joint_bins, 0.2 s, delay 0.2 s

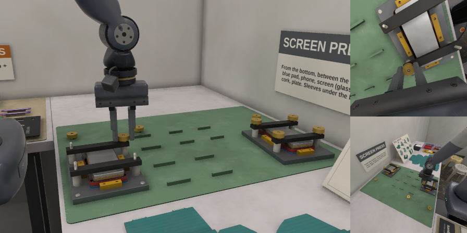R joints -3 31 116 0 33 103, 381 16 61, 0 0 -100, -99 17 0, 25. Torso joints 523. Base. Camera 236 -635 320, 37 88 -31, 92 -38 1

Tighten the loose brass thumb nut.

128 128 128 128 128 128 84 128 128 128 128
